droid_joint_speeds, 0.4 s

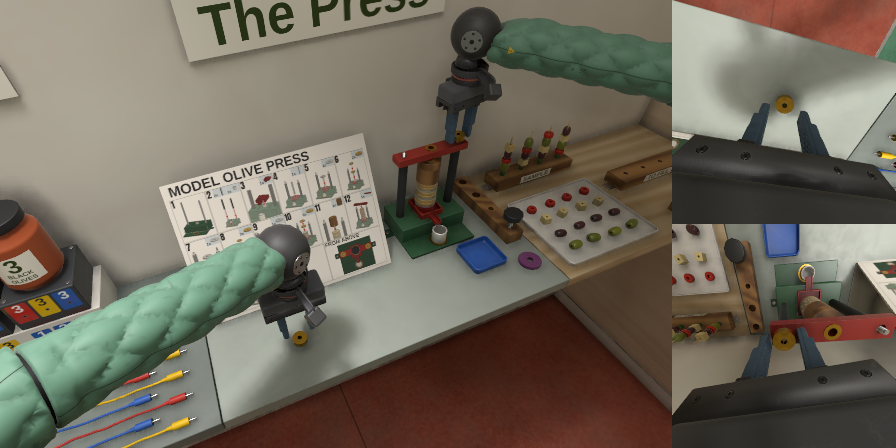R joints 113 38 -99 83 -73 97 -144, 873 -217 240, 0 0 -100, -15 99 0, 37. L joints 124 50 -125 118 105 -73 59, 678 239 53, 0 0 -100, 0 100 0, 40. Torso joints 562. Base. Camera 238 300 725, 69 -24 -69, -38 -92 -6

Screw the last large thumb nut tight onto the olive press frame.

[0.07, -0.01, -0.11, 0.00, 0.07, -0.06, 1.23, 0.83, 0.00, 0.00, 0.00, 0.00, 0.00, 0.00, 0.00, 0.64, 0.000, 0.000, 0.000, 0.000]
